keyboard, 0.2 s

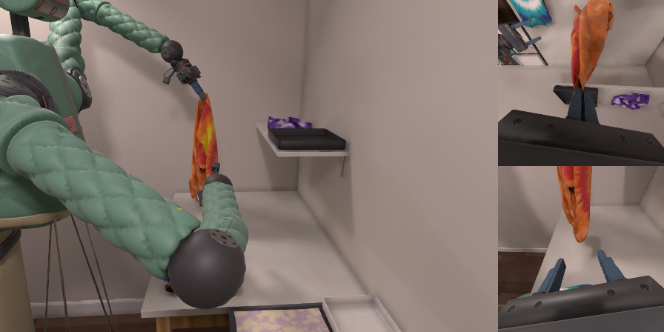R -116 452 1156, -15 49 86, 95 -16 26, 60. L -180 123 1431, 59 80 -13, 22 0 98, 3. Base. Camera 1472, 1 27 96, 100 -2 0

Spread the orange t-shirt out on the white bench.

R> a21 r11 i3 e2 j5 L> a1 f2 s1 q4 j1 x2
